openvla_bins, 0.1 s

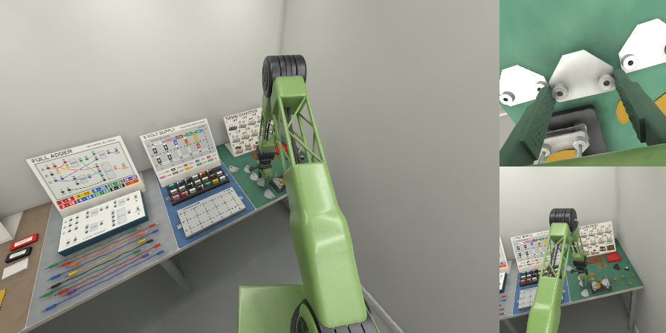R 85 93 1181, 0 72 69, -46 -62 64, 68. Base. Head -1 44. Camera 919, 0 -73 -69

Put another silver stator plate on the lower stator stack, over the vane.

129 123 123 128 148 147 148 128 128 128 128 128
